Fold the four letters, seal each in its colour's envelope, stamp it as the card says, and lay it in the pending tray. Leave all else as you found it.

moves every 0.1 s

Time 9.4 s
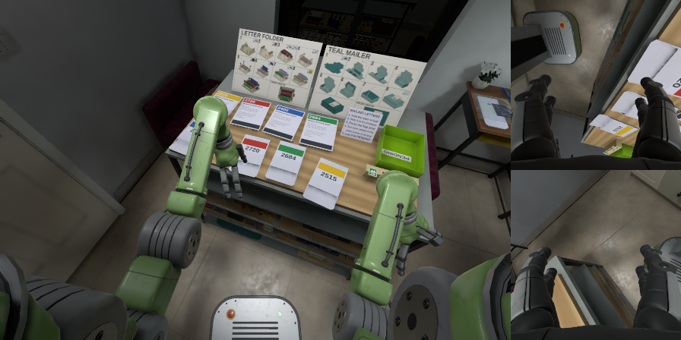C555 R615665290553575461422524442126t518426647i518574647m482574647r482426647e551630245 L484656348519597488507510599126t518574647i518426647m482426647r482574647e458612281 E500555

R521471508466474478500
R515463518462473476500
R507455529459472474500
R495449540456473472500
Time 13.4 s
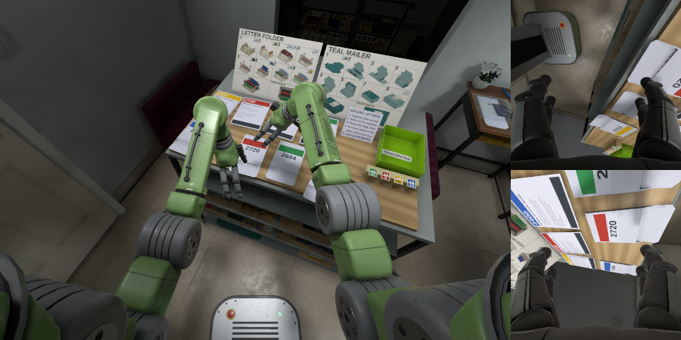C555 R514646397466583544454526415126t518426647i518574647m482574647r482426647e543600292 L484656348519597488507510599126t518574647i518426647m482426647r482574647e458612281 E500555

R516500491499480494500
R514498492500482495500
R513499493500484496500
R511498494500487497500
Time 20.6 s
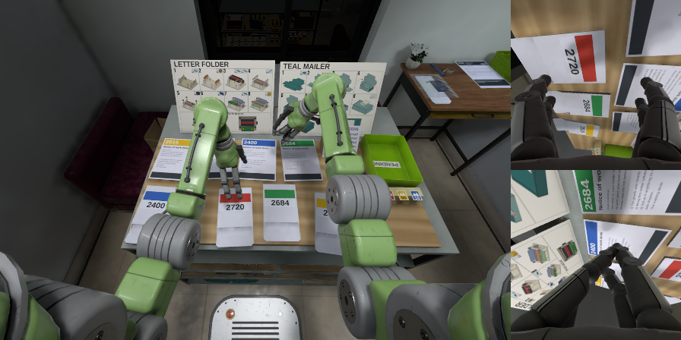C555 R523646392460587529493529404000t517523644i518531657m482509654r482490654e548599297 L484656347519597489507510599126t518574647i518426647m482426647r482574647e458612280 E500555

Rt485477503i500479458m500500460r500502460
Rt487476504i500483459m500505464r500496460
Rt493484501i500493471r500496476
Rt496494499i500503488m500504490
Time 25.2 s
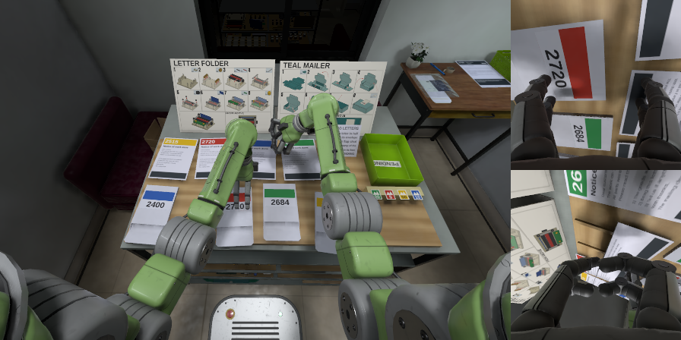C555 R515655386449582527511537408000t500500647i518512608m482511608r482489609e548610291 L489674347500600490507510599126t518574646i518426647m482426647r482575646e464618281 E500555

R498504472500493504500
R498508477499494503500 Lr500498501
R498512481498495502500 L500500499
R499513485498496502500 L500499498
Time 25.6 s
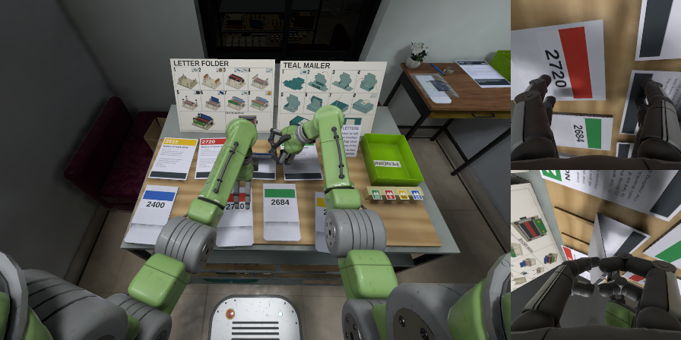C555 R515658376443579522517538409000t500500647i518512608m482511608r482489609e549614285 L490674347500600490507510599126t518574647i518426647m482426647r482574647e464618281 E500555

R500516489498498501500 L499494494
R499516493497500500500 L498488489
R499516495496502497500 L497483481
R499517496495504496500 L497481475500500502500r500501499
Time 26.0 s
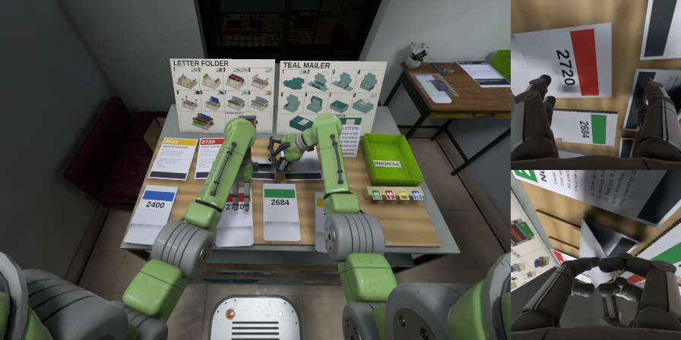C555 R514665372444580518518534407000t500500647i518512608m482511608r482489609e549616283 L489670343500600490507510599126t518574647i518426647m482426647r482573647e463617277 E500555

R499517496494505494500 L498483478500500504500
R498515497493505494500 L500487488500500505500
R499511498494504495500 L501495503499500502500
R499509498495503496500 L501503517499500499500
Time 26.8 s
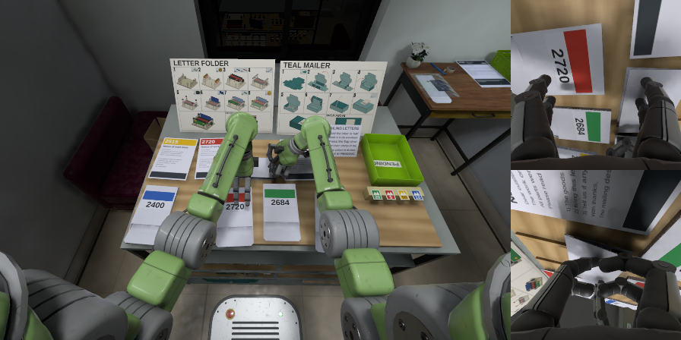C555 R514672371453587513512521403000t500500647i518512608m482511608r482489609e547615285 L490670348499599489507511599126t518574647i518426647m482426647r482574646e465615282 E500555

R498485492493503498500 L500509507
R494488489487506496500
R490492489483508494500
R488496490482508494500
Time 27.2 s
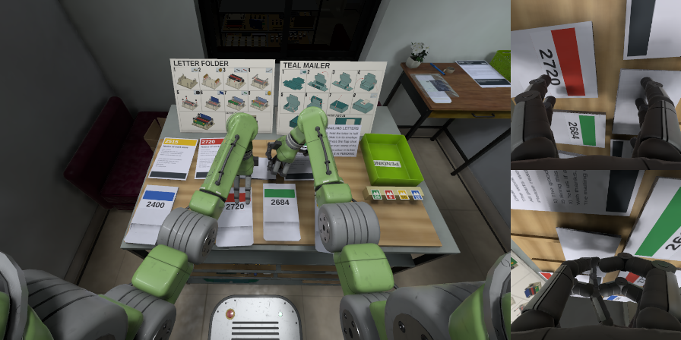C555 R513667367458591503505505400000t500500647i518512608m482511608r482489609e545609288 L490672351499599489507511599126t518574647i518426647m482426647r482574646e465616285 E500555

R490498492485506495500
R493499493490504497500
R498499495495502498500
R500499497498501499500
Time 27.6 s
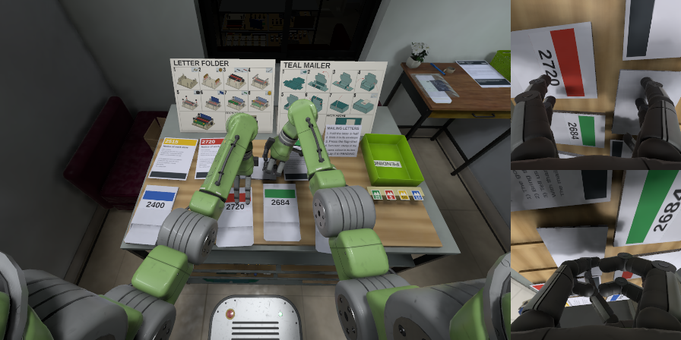C555 R510667364462592491498489401000t500500647i518512608m482511608r482489609e543604293 L490672351500599490507510599126t518574647i518426647m482426647r482574646e465616284 E500555

hold
hold
R499499499t500499500i500500501
Rt502489504i500503511m500503511r500496511
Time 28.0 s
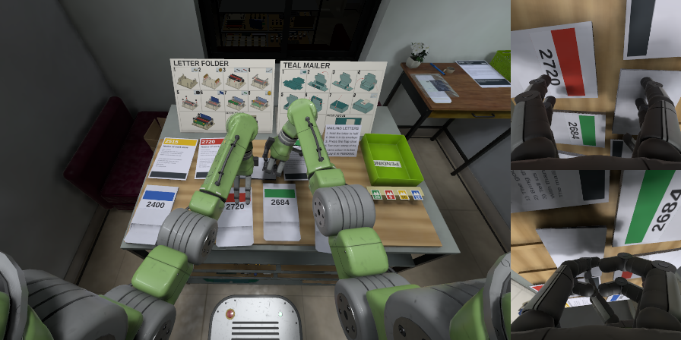C555 R510667364463592490498489401000t500500647i518512608m482511608r482489609e542604293 L490672351500599490507510599126t518574647i518426647m482426647r482574646e465616284 E500555

Rt506467507i500520531m500520531r500480531
Rt511445504i500546537m500546537r500454537
Rt514445498i500555525m500555525r500444525
Rt510459493i500540509m500540509r500460509
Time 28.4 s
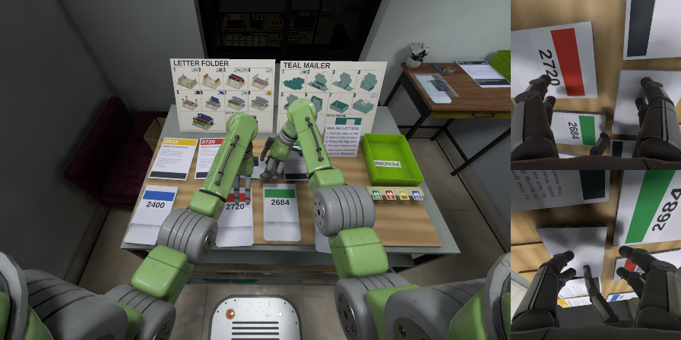C555 R510667364463592490498489401087t511449653i518552647m482551647r482449647e542604293 L490672351500599490507510599126t518574647i518426647m482426647r482574646e465616284 E500555

Rt506477493i500522499m500523499r500477499
Rt504490497m500509499
Rr500496499
R499500499
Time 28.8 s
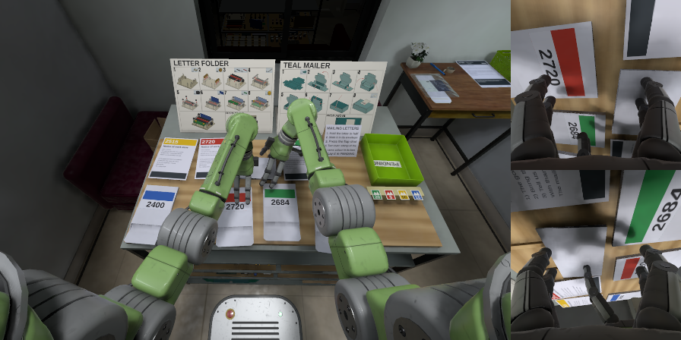C555 R510667364463592490498489401126t518426647i518573647m482574646r482426647e542604293 L490672351500599490507510599126t518574647i518426647m482426647r482574646e465616284 E500555

R495504500
R490508500500499500500 L500497499
R492509499 L498489499
R497506499 L496480501
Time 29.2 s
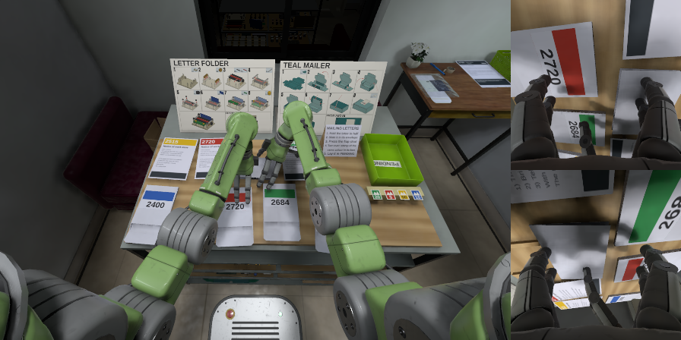C555 R507670364463592490499489401126t519426647i518573647m482574647r482426646e541605294 L490670351500599490507510599126t518574647i518426647m482426647r482574646e465615284 E500555

R500505498 L496477513502500504500
R500507497 L498481527503500509500
R500510496t500500499 L501490539505500513500
R500513495 L503499544506500514500
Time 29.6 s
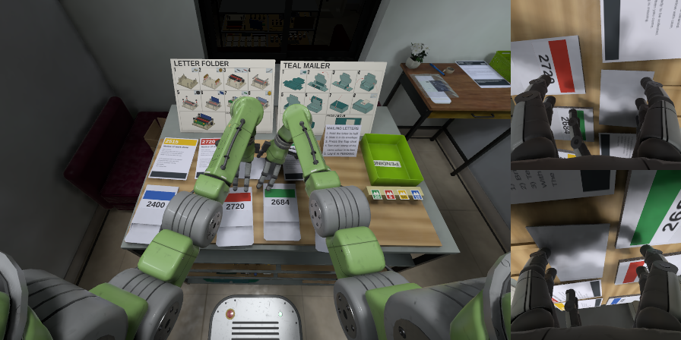C555 R507672365463592492499491400126t518425647i518573647m482574647r482426646e541607294 L488663362489599493506507600126t518574647i518426647m482426647r482574646e469609294 E500555

R500516494 L503503538505500512500
R499518494t501502501 L503503528504501508500
R499518494 L501502514503501504500
Rt503504502e500509507 L500501506e502500501
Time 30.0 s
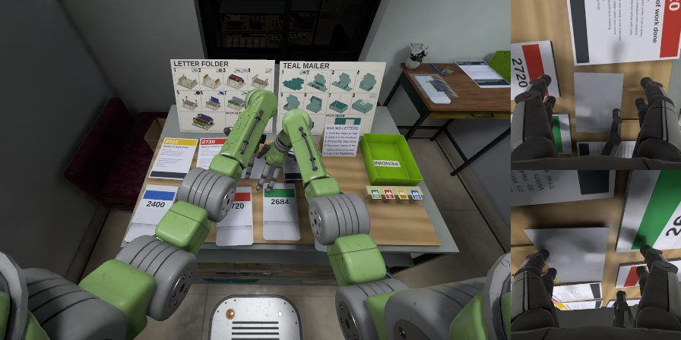C555 R507673365463593496498495400126t516423645i518573647m482574647r482426646e541609292 L489664374477597498505503600126t518574647i518426647m482426647r482574646e474605304 E500555

R499511497493499501500
R499506500t504507503 L499502502500500500500
R500501502
R500497502t504507503 L500500500
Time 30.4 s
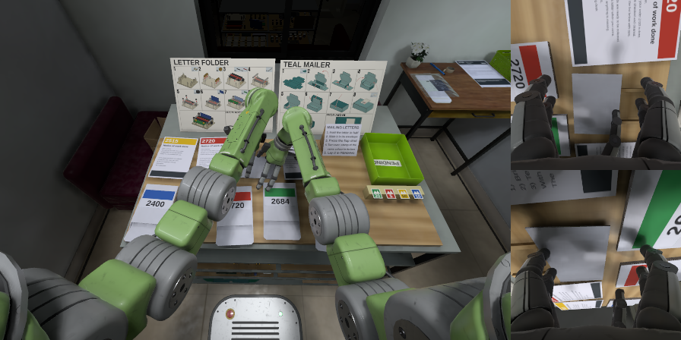C555 R507672365463593496498495400126t518425646i518573647m482574647r482426646e541609292 L489663374476597499505502600126t518574647i518426647m482426647r482574646e475604304 E500555

R500495501
R501493500
R501494498
R500496498t499499500
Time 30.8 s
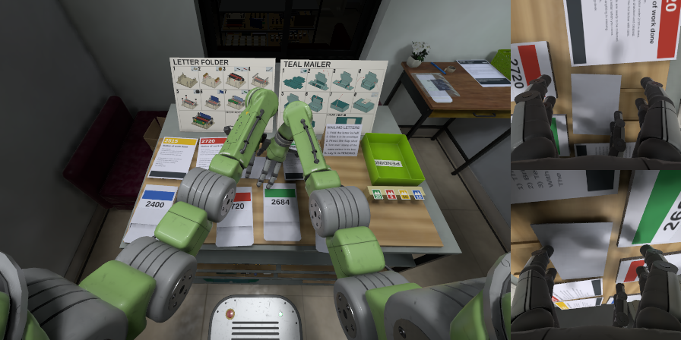C555 R507669365463592491499490401126t521430648i518573647m482574647r482426646e541607293 L489663373476597499505502600126t518574647i518426647m482426647r482574646e475604301 E500555

Rt498497499
Rt498496499
hold
hold
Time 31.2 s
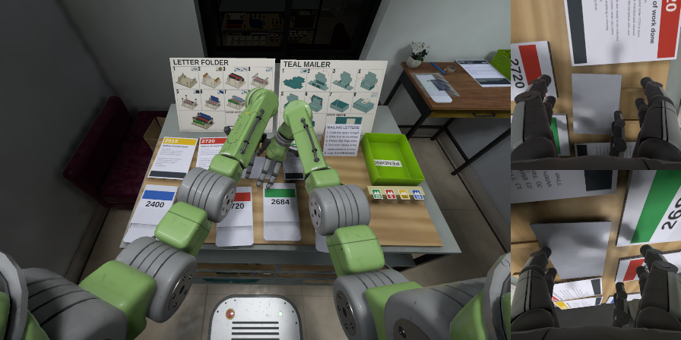C555 R507669365462592490499489401126t519426647i518573647m482574647r482426646e541606294 L489663373476597499505502600126t518574647i518426647m482426647r482574646e475604302 E500555

R505499495
R510500490
R512501489
R510503491
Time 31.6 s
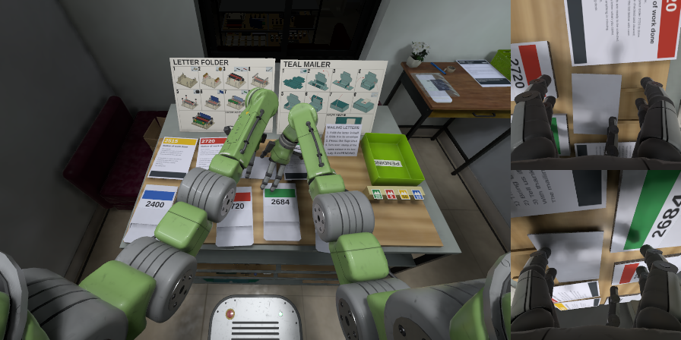C555 R510669362462592490499489401126t519426647i518573647m482574647r482426646e543607291 L489663373476597499505503600126t518574647i518426647m482426647r482574646e475604302 E500555

R506505495
R503506498
R500504499
R499501499500501500500
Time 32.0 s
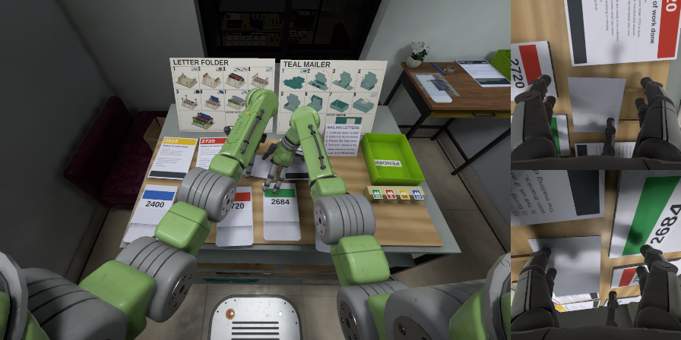C555 R512671362462592491499489401126t519426647i518573647m482574647r482426646e544609290 L489663373476597499505502600126t518574647i518426647m482426647r482574646e475604302 E500555

R499501498t500500499
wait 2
Rt500501500
Rt500502501
hold
L500500499t500497500i500503500m500503500r500496500
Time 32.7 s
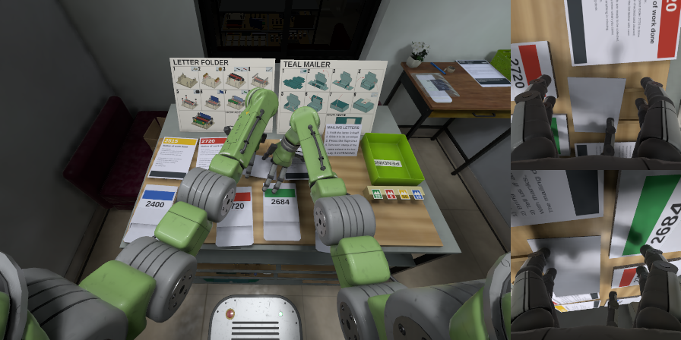C555 R512671362462592491498490401126t518425646i518573647m482574647r482426646e544609290 L489663373476597499505502600126t518574647i518426647m482426647r482574646e475604302 E500555

L502505499t500495500i500505500m500505500r500494500
L505509499t500495500i500505500m500505500r500494500
L505511499t500496500i500504500m500504500r500495500
Rt500503501 L503510499t500497500i500504500m500504500
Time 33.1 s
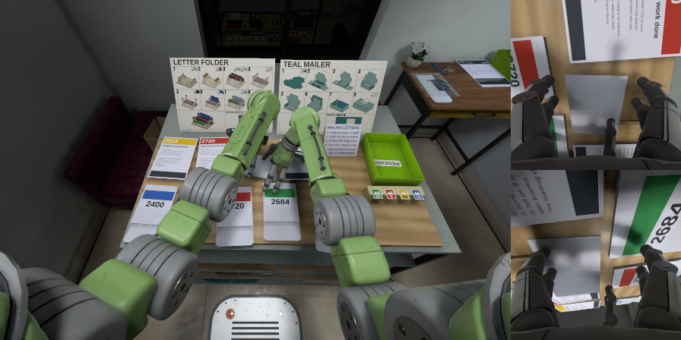C555 R512671362462592491498490401126t518425646i518573647m482574647r482426646e544609290 L491667373476597499505503600120t518568647i518432647m482432647r482567646e476604302 E500555

L501509499t500500501i500502501m500502501r500497501
L499508499t500496501i500508502m500508502r500492502
L497508499t500499500i500499500m500499500r500499500
L497507499t500497501i500505501m500505501r500495501
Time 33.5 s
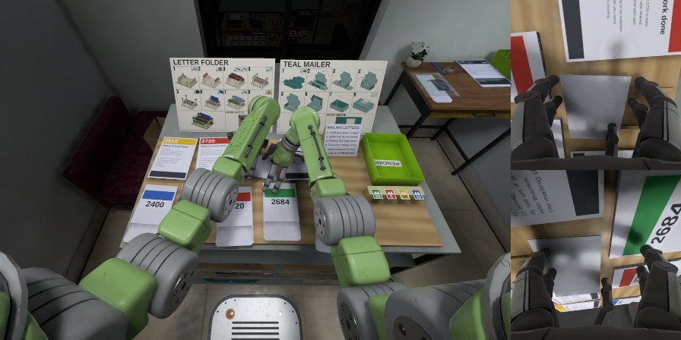C555 R512671362462592491498490401126t518426646i518573647m482574647r482426646e543609290 L491670373476597499505503600111t518565648i518437648m482437648r482561648e476606302 E500555

L498504499t500501499i500497499m500497499r500504499
Rt500503502 Lt500498500i500502500m500502500r500498500
Lt500501499i500497499m500497499r500504499
Li500498499m500498499
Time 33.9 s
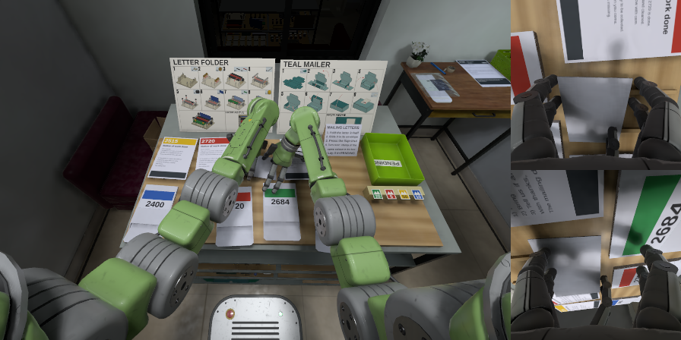C555 R512671362462592491498490401126t518426647i518573647m482574647r482426646e544609290 L490672373476597499505503600111t518564647i518437648m482437648r482562647e475606303 E500555

Rt501503501 Lt500497499i500500499m500500499r500499499
Lt500494499i500503499m500503499r500496499
Lt500494500i500504500m500504500r500496500
Lt500496500i500504500m500504500r500495500
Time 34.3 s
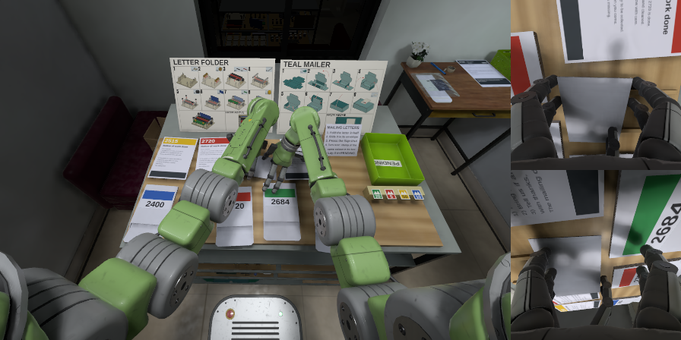C555 R512671362462592491498490401126t519426647i518573647m482574647r482426646e544609290 L490672373476597499505502600105t518559646i518438647m482438647r482560646e476606303 E500555

Li500505500m500505500r500494500
hold
Li500499500m500499500r500499500
Rt500502500 Lt500499501i500505501m500505501r500494501
Lt500495501i500511501m500511501r500488501
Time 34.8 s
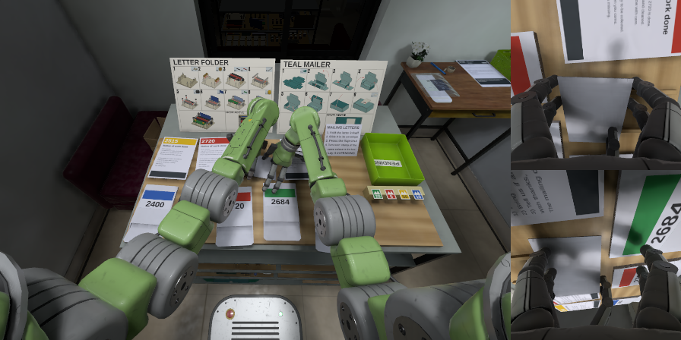C555 R512671362462592491498490401126t519426647i518573647m482574647r482426646e544609290 L490672374476597499505502600101t518558647i518441647m482440647r482557646e476606303 E500555

Li500513501m500513501r500488501
Lt500495501i500510501m500511501r500488501
hold
Lm500509501
Rt500503501
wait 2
R500494495
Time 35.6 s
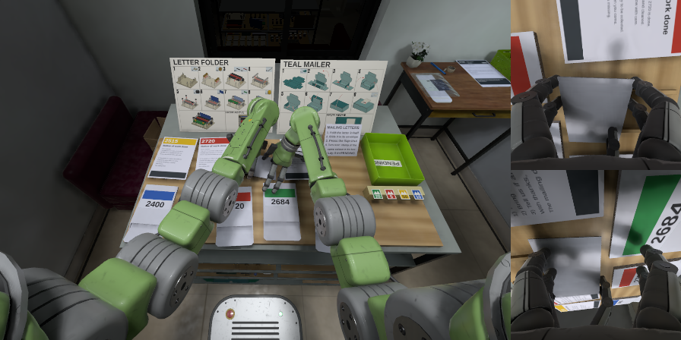C555 R512671361462592491498490401126t518426646i518573647m482574647r482426646e544609290 L490672373476597499505502600099t518557647i518442647m482442647r482556646e476606302 E500555

R502487491t501503502
R507480485499501500500t500500501
R515478478498503500500t500498500 L499498497
R526482470497506499500t500498499 L499492497
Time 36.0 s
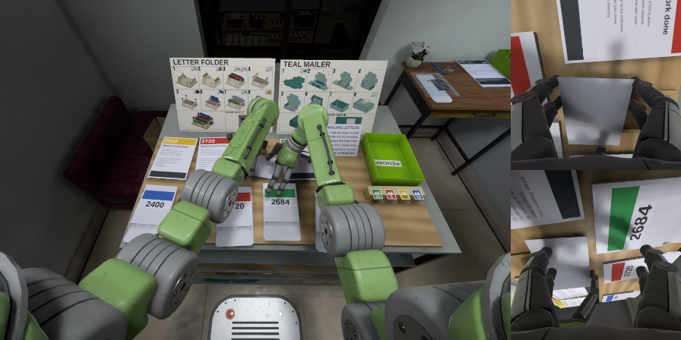C555 R517664354462592491495488401126t519427647i518573647m482574647r482426646e545607284 L490671373476597499505503600099t518557647i518442647m482442647r482556647e476606302 E500555

R536487464496508499500e513501469 L500485496
R541490461495510499500e514508467 L500480495500499499500
R540491462495512499500e511510469 L499480491500497500500e498497496
R524495476495517497500e505512478 L496487482500492499500
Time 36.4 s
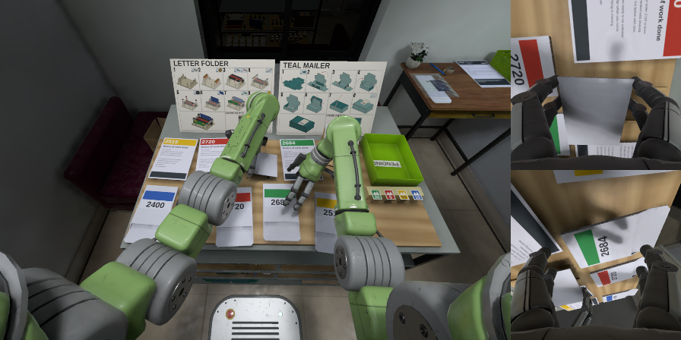C555 R532661340462592492479483404126t519426647i518573646m482574647r482426646e550610270 L490665371477597499502502600099t518558647i518442647m482442647r482556647e475605301 E500555

R505498493495523495500e500512491 L494496472501487499500
R489500507494527494500 L491502462501481498500
R480501514495528493500 L490504454501477497500
R477502517496528493500 L489504449501475497500
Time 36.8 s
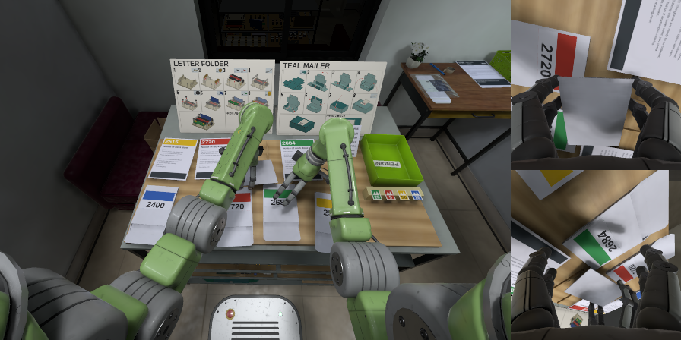C555 R529661343468595497447480418126t519426647i518573646m482574647r482426646e549614268 L487665357481598496479500598099t518557647i518442647m482442647r482556647e470611289 E500555

R477502516496527493500 L489504448501474497500
R478501516496527494500 L489505447501474497500
R478501517497528494500 L490505447501474497500
R478502518497528493500 L490505447501473498500e481508455
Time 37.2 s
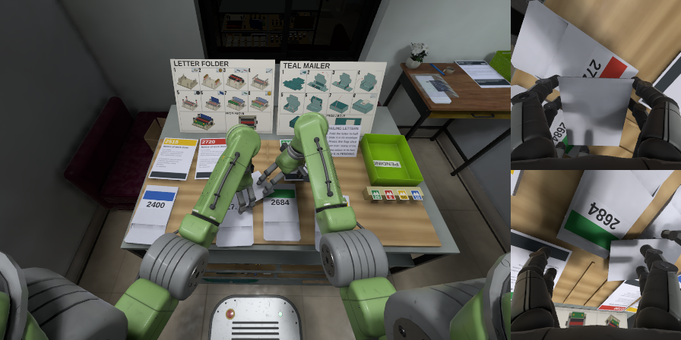C555 R521663350477597503418482446126t519426647i518573646m482574647r482426646e545612273 L484667336487599493446499584099t518557647i518442647m482442647r482556647e462614270 E500555

R478502517497528493500 L490505447500473497500e481511455
R478502517497528494500 L489506448500474497500
R478502517497528494500 L490505450500475497500
R478502518497528494500 L491505454501477498500
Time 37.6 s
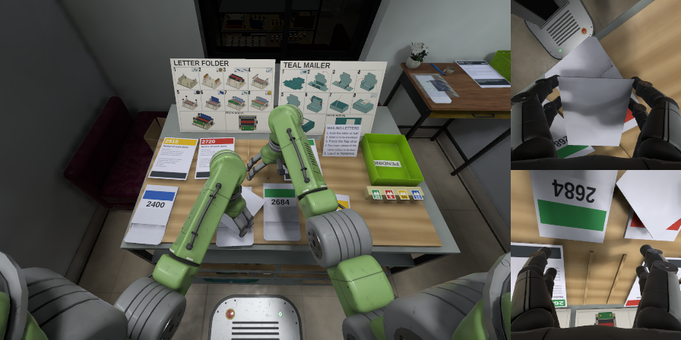C555 R512663358488599504402489484126t519426647i518573646m482574647r482426646e539608281 L480669316494600492419500558099t518557647i518442647m482442647r482555647e454616250 E500555

R478502517497527494500 L493504461500481498500
R480502516497525494500 L495503472500487499500
R483501514497523495500e483489524 L497502482500491499500
R488501511498517496500 L499501491
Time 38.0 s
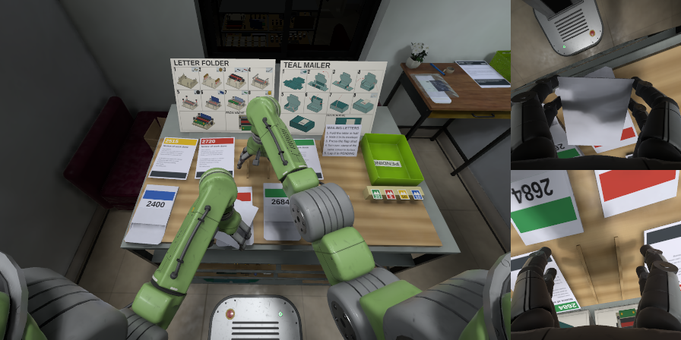C555 R504664365498600501402498521126t519426647i518573646m482574647r482426646e531602292 L478670304498600493408501540099t518558647i518442647m482442647r482555647e449615238 E500555

R492500507499511498500
R496499502500506499500 L500499499499500500500
R499499499
Re500505500 Le501523503
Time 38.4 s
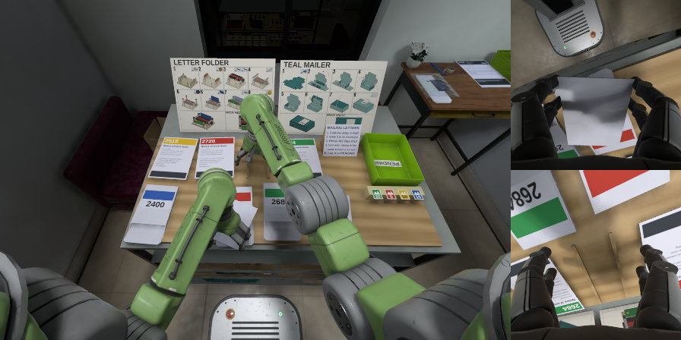C555 R501664367501600500405500531126t519426647i518573646m482574647r482426646e529600295 L477669303498600492408502539099t518558647i518442647m482442647r482555647e448615237 E500555

R501499499
hold
hold
Le501523502
R501500500 L501500499
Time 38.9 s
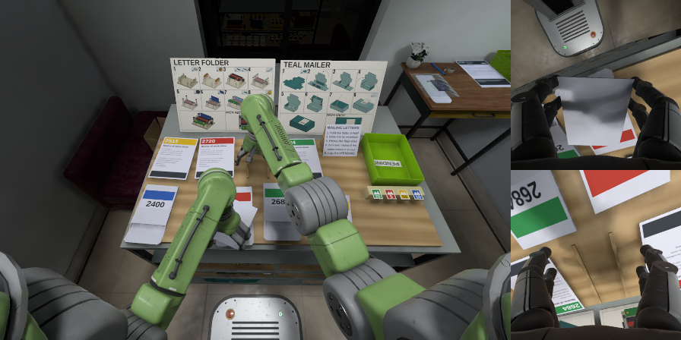C555 R502664367500600500405500531126t519426647i518573646m482574647r482426646e529601295 L477669303498600492408502539099t518558647i518442647m482442647r482555647e448615237 E500555

hold
L501500498
hold
L501500499
hold
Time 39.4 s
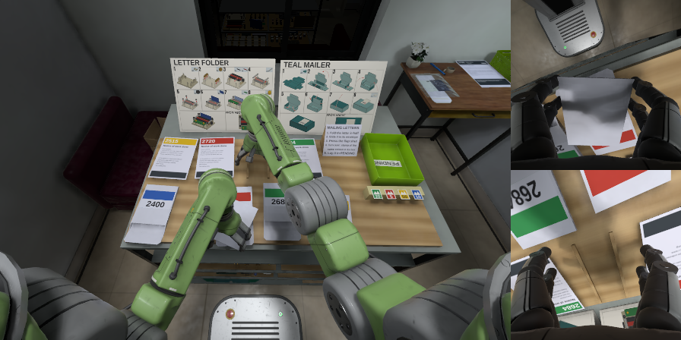C555 R502665367500600500405500531126t519426647i518573646m482574647r482426646e529601295 L478670303498600492408502539099t518558647i518442647m482442647r482555647e448615237 E500555

B499503501
B497511506
B495522513
B492534519
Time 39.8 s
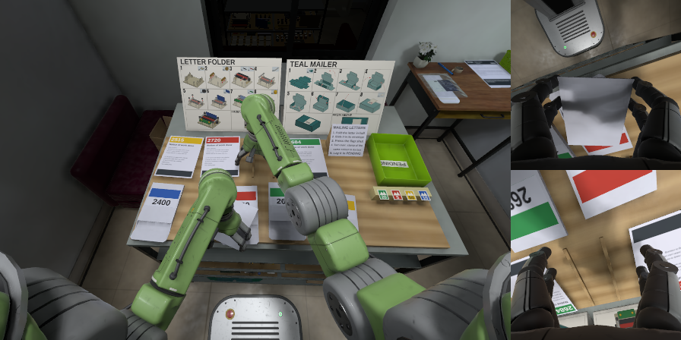C555 R500665367500600500405499531126t519426647i518573646m482574647r482426646e528601294 L476670302498600492408501539099t518557647i518442647m482442647r482555647e447615237 E500555

B489544524
B486553529
B485558532
B485559533
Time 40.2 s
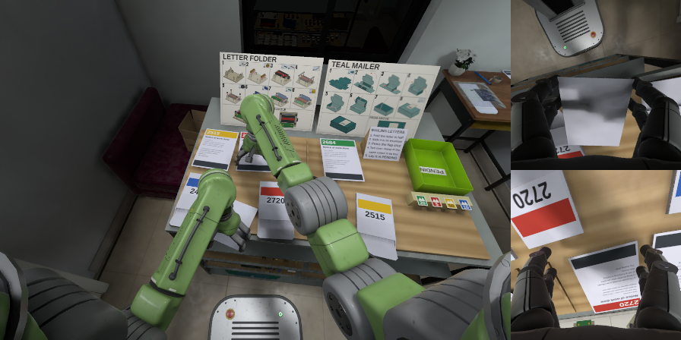C555 R501664367500600500405500531126t519426647i518573646m482574647r482426646e529601294 L477670302499600492408502539099t518558647i518442647m482442647r482555647e448615236 E500555

B485559533
B485556532
B487550528
B489542524
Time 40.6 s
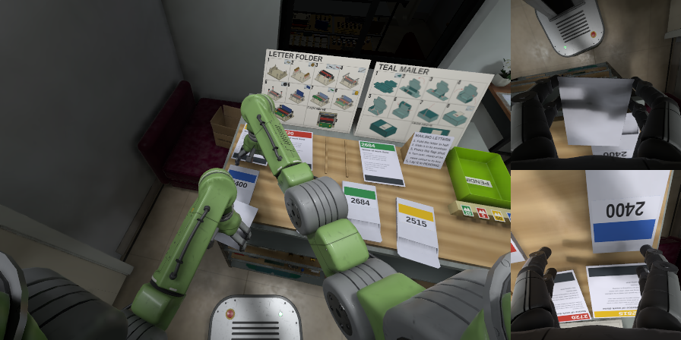C555 R502665367501600500405501531126t519426647i518573646m482574647r482426646e530601295 L478670303499600492408502539099t518558647i518442647m482442647r482555647e450615237 E500555

B492533519
B494522513
B498510506
hold
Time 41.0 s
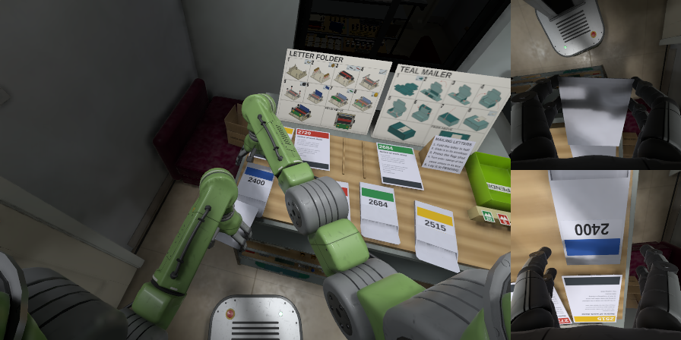C555 R503664368501600500405501531126t519426647i518573646m482574647r482426646e531601295 L479670303499600492408502539099t518558647i518442647m482442647r482555647e451615238 E500555

hold
hold
hold
hold
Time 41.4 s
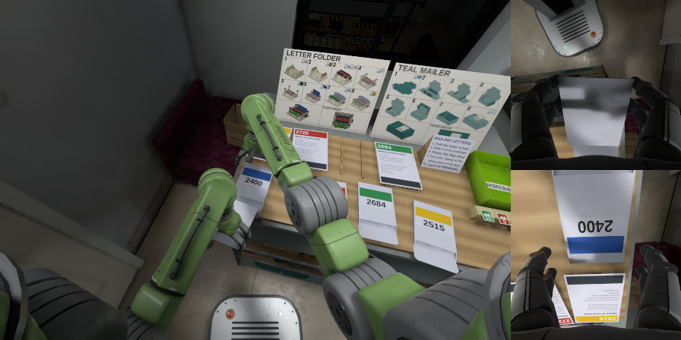C555 R501665367500600500405500531126t519426647i518573646m482574647r482426646e528601295 L477670303498600492408502539099t518558647i518442647m482442647r482555647e448615237 E500555

hold
hold
hold
Li500510502m500510502r500489501
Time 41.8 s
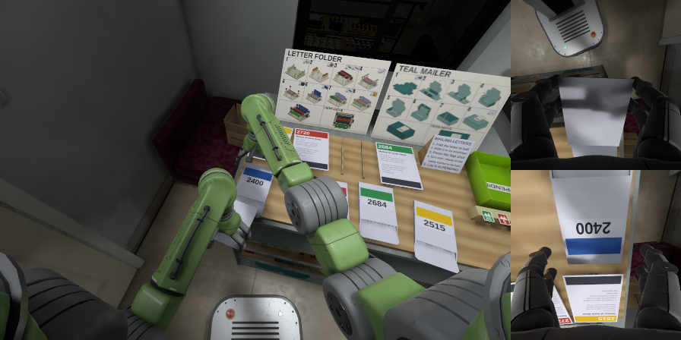C555 R502665367500600500405500531126t519426647i518573646m482574647r482426646e529601295 L478670303499600492408502539099t518558647i518442647m482442647r482555647e449615237 E500555

hold
hold
hold
hold
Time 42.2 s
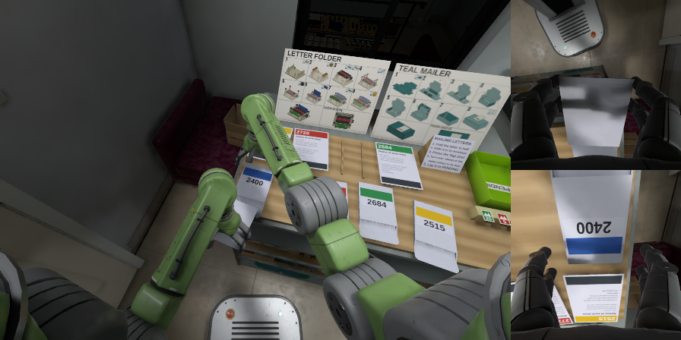C555 R502665367500600500405500531126t519426647i518573646m482574647r482426646e529601295 L478670303498600492408502539099t518558647i518442647m482443647r482556647e448615237 E500555

hold
hold
R501505498t500501501i500498501m500498501r500502501 L502501501499500501500
R501511498t500505502i500492503m500492503r500508503 L503503503497500502500
R501517497t500502500i500498500m500498500r500502500 L504504505495499502500
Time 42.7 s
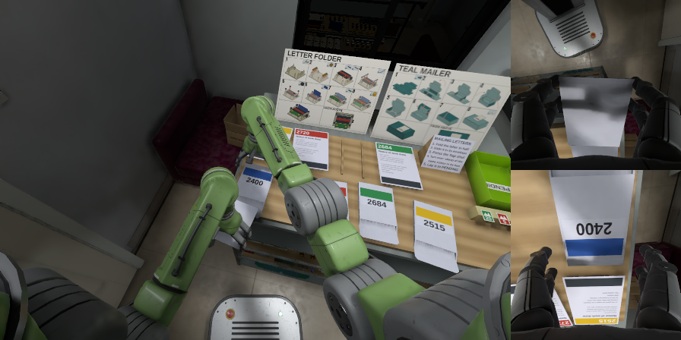C555 R502666367500600500405500531126t519427647i518573647m482573647r482427647e529602295 L478670303498600491408501539099t518558647i518442647m482443647r482556647e449615239 E500555

R501518497t500502500i500496501m500497501r500504501 L504504506494499503500
R501516497t500505501i500492502m500493502r500508502e500505499 L503504505495499503500e508504518
R501511498t500499499i500502499m500502499r500498499e501505500 L503502504497500502500e506503513
R501508498m500503498e500506501 L502501502498500501500
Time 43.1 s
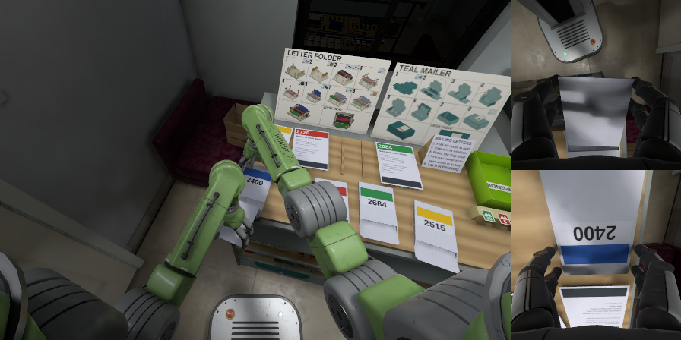C555 R502673366500600500405500531117t519432648i518565649m482566649r482434649e529604294 L479672305494598483407501538099t518558647i518443647m482443647r482556647e452615246 E500555

R501507499
R500507499
R500506499
R500504499
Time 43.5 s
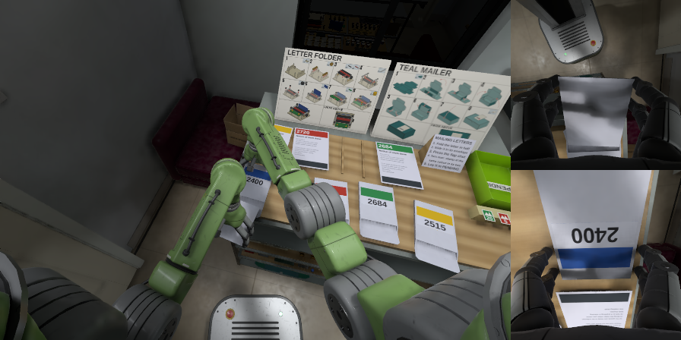C555 R502676366500600500405500531126t519428646i518571647m482571647r482429647e529606294 L480671306494598482407501538099t518558647i518443647m482443647r482556647e453614247 E500555

Ri500501500
hold
hold
Rt500506500i500496500m500495500r500505500 L500502501
L501503503499500500500
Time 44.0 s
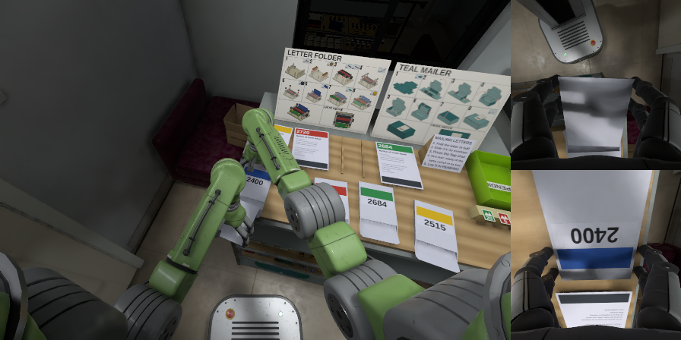C555 R502676367500600500405500531123t519431646i518570647m482569647r482431647e529606294 L480672306494598482407501538099t518558647i518443647m482443647r482556647e453615247 E500555

Ri500495500m500495500r500505500 L502504504
Rt500503500i500495500m500495500r500505500 L502504504499500501500
Rt500503500i500495500m500497500r500505500 L502504505
Rt500498500i500498500m500499500r500501500 L503503505
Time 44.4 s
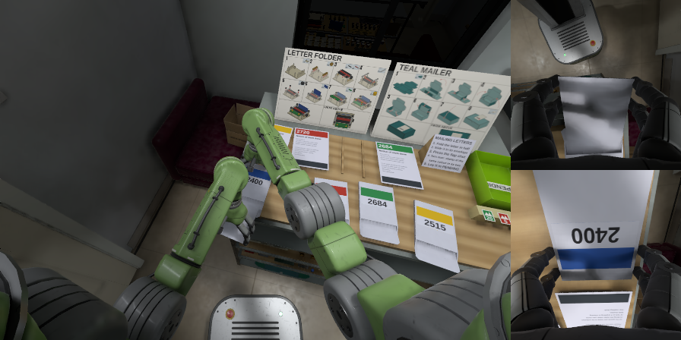C555 R502676367500600500405500531118t519433646i518567646m482567646r482433646e529606294 L480674308493598480407501538099t518558647i518443647m482443647r482556647e454615250 E500555

Rt500502502i500493502m500492502r500506502 L504502506501499500500
Rt500507502i500487503m500486503r500512503 L504501507
Rt500511503i500483504m500482504r500517504 L504500507501499499500
Rm500483503r500517503 L504501507501499499500
